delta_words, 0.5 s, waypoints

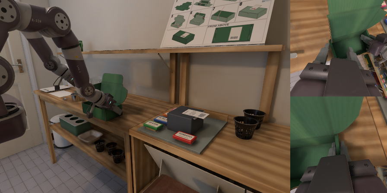R -152 305 816, 50 68 54, 78 -7 -62, 15. L -325 207 907, 65 71 27, 39 -1 -92, 60. Base. Camera 1134, -1 27 96, 100 3 0

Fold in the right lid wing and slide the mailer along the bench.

R down 10 near 1 tipright 1 close 4 L right 41 down 16 near 33 tipnear 3 ccw 19 tipleft 3 B500500500
